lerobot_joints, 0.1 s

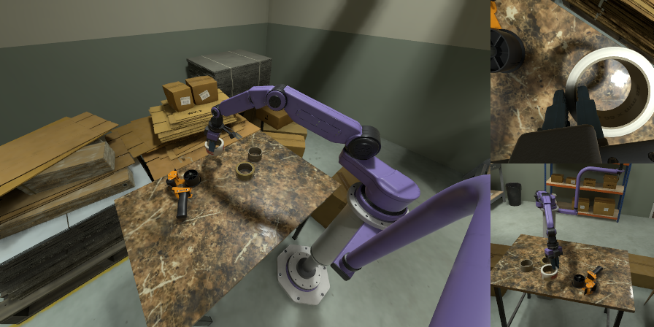R joints 15 -39 69 50 7 46 -22, 657 222 134, 20 18 -96, 67 -74 0, 14. Camera 43 490 678, 55 -43 -71, -62 -78 0
{"j1.pos": 14.7, "j2.pos": -38.7, "j3.pos": 69.1, "j4.pos": 49.9, "j5.pos": 6.9, "j6.pos": 46.1, "j7.pos": -22.3, "grip.pos": 15}

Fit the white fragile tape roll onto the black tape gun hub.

{"j1.pos": 10.8, "j2.pos": -39.3, "j3.pos": 70.0, "j4.pos": 48.6, "j5.pos": 4.5, "j6.pos": 45.8, "j7.pos": -15.3, "grip.pos": 0}
